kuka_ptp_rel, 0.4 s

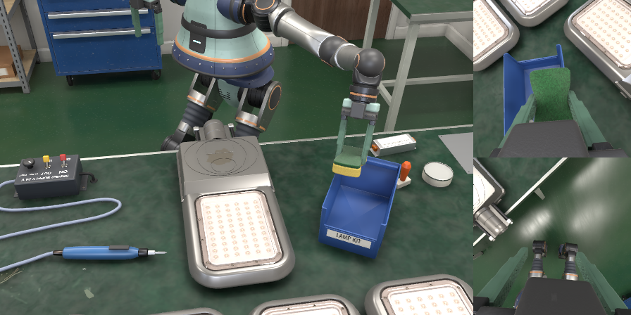R joints 114 -2 -76 65 -72 111 -106, 408 49 302, 0 0 -100, 0 -100 0, 80. L joints 63 76 -23 48 66 -87 -26, 425 732 187, 45 16 -88, 21 -98 -7, 49. Torso joints 255. Camera 1334 1061 939, -62 -46 -63, -60 80 0

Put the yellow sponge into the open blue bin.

R: PTP_REL {A1 0.01, A2 0.04, A3 0.02, A4 0.08, A5 0.02, A6 -0.01, A7 0.04}
L: PTP_REL {A1 10.12, A2 -3.33, A3 -1.44, A4 -14.11, A5 -7.96, A6 3.04, A7 -8.24}
L: GRIP(47.0)
